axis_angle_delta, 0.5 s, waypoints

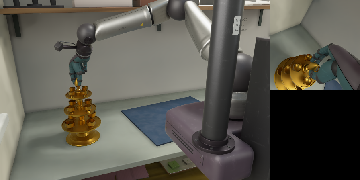R 558 379 271, -1 0 -100, 97 26 -1, 20, tips 15 29 124, 24 64 126, 6 65 125, -10 40 62, -21 40 56. Base. Camera -417 456 569, 89 -31 -34, -33 -94 -1

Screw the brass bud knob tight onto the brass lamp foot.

position: 0.2 0.0 0.1; rotation: -0.01 -0.01 -1.00 65.2; gripper: 0.6; thumb: 0.2 1.2 -0.3; index: -0.1 -0.5 -0.1; middle: 0.0 -0.6 -0.2; ring: 0.0 0.0 -0.4; little: 0.0 0.1 -0.3
base: 0.0 0.0 0.0
